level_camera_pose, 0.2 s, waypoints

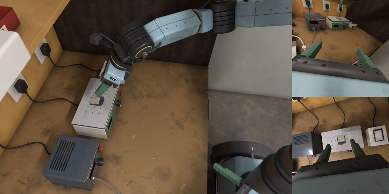R -143 528 457, -55 84 7, 13 0 99, 62. L 138 596 173, -66 25 70, 73 1 69, 110. Camera 704, -1 80 61, 100 2 0
R464632364445584507513500599062 L535649293434525570573501569110

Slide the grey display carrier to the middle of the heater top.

R465631364446584507513501599062
